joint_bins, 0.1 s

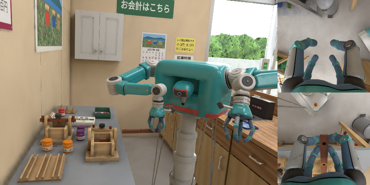R joints 69 25 -73 118 71 -95 98, 302 -38 911, 1 1 -100, 100 8 1, 24, tips 0 -18 122, 20 0 122, 0 20 123, -18 0 122. L joints 61 95 -61 129 -107 72 -30, 421 408 1029, 40 13 -91, 11 -99 -9, 44, tips 0 29 123, 29 0 123, 0 -29 123, -29 0 123. Torso joints 480. Base. Camera 1294 633 1332, -76 -62 -19, -64 77 6

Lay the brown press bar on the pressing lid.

128 130 127 126 128 128 125 20 128 128 128 128 128 128 128 128 128 128 128 128 128 128 128 128 128 128 128 90 128 128 128 128 128 128 128 128 128 128 128 128 128 128 128 128
